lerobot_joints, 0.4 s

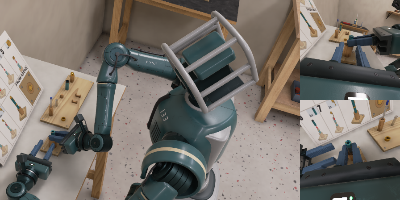R joints 101 -12 -128 100 -138 92 -41, 483 39 950, 89 -17 -43, -19 -98 0, 14. L joints 32 34 -38 76 136 -69 88, 489 92 952, 1 -100 0, -100 -1 1, 34. Torso joints 418. Base. Camera 112 881 2048, 6 -73 -68, -95 -24 18
{"right_j1.pos": 100.7, "right_j2.pos": -12.5, "right_j3.pos": -128.2, "right_j4.pos": 100.3, "right_j5.pos": -137.9, "right_j6.pos": 92.3, "right_j7.pos": -41.1, "right_grip.pos": 12, "left_j1.pos": 32.4, "left_j2.pos": 34.5, "left_j3.pos": -38.3, "left_j4.pos": 76.1, "left_j5.pos": 136.3, "left_j6.pos": -68.5, "left_j7.pos": 87.6, "left_grip.pos": 30, "t1.pos": 417.6, "forward.pos": 0.0, "left.pos": 0.0, "turn_left.pos": 0.0}

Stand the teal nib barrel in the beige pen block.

{"right_j1.pos": 100.8, "right_j2.pos": -12.5, "right_j3.pos": -128.2, "right_j4.pos": 100.5, "right_j5.pos": -137.9, "right_j6.pos": 92.4, "right_j7.pos": -41.1, "right_grip.pos": 26, "left_j1.pos": 32.4, "left_j2.pos": 34.5, "left_j3.pos": -38.3, "left_j4.pos": 76.1, "left_j5.pos": 136.3, "left_j6.pos": -68.5, "left_j7.pos": 87.6, "left_grip.pos": 30, "t1.pos": 417.6, "forward.pos": -0.1, "left.pos": -0.1, "turn_left.pos": 0.0}
